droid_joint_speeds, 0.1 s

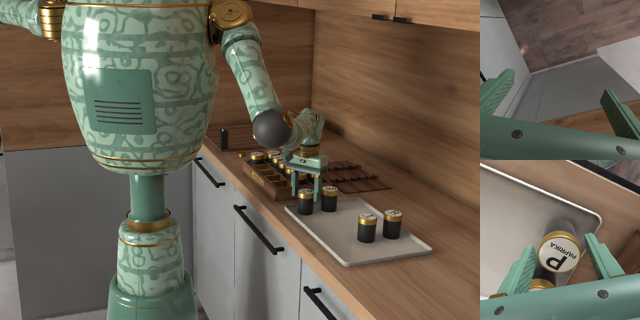R joints -43 23 26 120 65 -102 47, 127 -436 62, 0 0 -100, 41 91 -1, 62. L joints 97 66 -94 102 130 -112 73, 425 369 364, 0 0 -100, 0 100 0, 110. Torso joints 584. Base. Camera -1504 -577 674, 93 19 -30, 21 -98 1

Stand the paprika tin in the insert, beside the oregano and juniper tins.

[0.00, 0.00, 0.00, 0.00, 0.00, 0.00, 0.00, 0.44, 0.00, 0.00, 0.00, 0.00, 0.00, 0.00, 0.00, 0.00, 0.000, 0.000, 0.000, 0.00]
